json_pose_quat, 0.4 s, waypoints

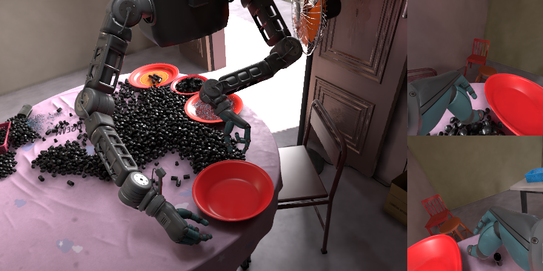R 650 -348 45, 27 76 -60, 94 -33 1, 16, tips 15 25 124, 15 69 125, 6 43 74, -9 40 66. L 454 -100 65, 47 -43 -77, -68 -73 0, 16, tips 15 -25 124, 15 -69 125, 6 -43 74, -10 -40 66. Base. Camera 1154 -585 807, -70 36 -62, 52 85 -9
{"right": {"position": [0.650, -0.348, 0.045], "rotation": [0.258, -0.728, -0.518, -0.369], "gripper": 0.016, "thumb": [0.015, 0.025, 0.124], "index": [0.015, 0.069, 0.125], "middle": [0.006, 0.043, 0.074], "ring": [-0.009, 0.040, 0.066]}, "left": {"position": [0.454, -0.100, 0.065], "rotation": [0.122, 0.876, -0.345, 0.315], "gripper": 0.016, "thumb": [0.015, -0.025, 0.124], "index": [0.015, -0.069, 0.125], "middle": [0.006, -0.043, 0.074], "ring": [-0.010, -0.040, 0.066]}, "base": [0.000, 0.000, 0.000]}

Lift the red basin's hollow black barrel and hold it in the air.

{"right": {"position": [0.590, -0.428, 0.042], "rotation": [0.267, -0.722, -0.512, -0.382], "gripper": 0.017, "thumb": [0.015, 0.024, 0.124], "middle": [0.006, 0.044, 0.075]}, "left": {"position": [0.453, -0.100, 0.065], "gripper": 0.017, "middle": [0.006, -0.043, 0.073]}}
